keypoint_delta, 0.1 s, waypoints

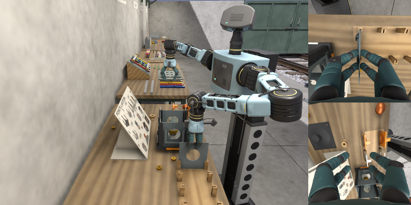R 102 381 1322, 0 100 0, 99 0 -16, 45, tips 19 -31 131, 19 31 131, -19 31 131, -19 -31 131. L 180 537 776, 0 100 0, -2 0 -100, 1, tips 18 8 131, 19 -9 131, -19 -9 131, -19 9 131. Base. Camera 676, 0 39 92, 100 0 0

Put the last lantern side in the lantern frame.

R500500501495500499504500499t500500500i500501500m500501500r500499500 L500490501499500504499500495t500488494i500518490m500518490r500482491 B500500501
